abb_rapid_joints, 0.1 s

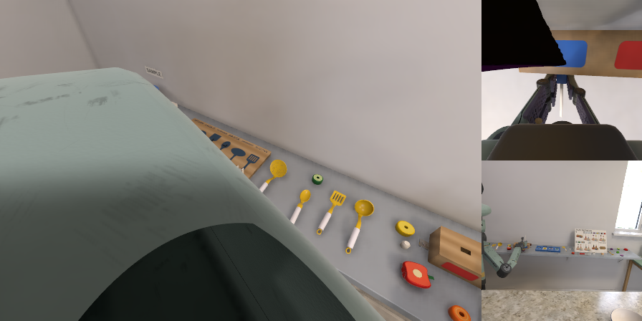R joints 103 51 -94 124 -129 25 3, 774 -142 70, 96 26 -12, -26 96 -1, 17. Torso joints 618. Base. Camera 202 68 551, 40 59 -70, 83 -56 0
MoveAbsJ [103.1,51.4,-94.2,124.3,-129.3,24.7,3.3], vmax, fine, tool0;
g_MoveTo 17.1;
Set_torso [618.5];
Set_base [0.0,0.0,0.0];

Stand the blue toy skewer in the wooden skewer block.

MoveAbsJ [103.1,51.3,-94.3,124.2,-129.4,24.7,3.2], vmax, fine, tool0;
g_MoveTo 43.3;
Set_base [0.1,-0.1,0.0];
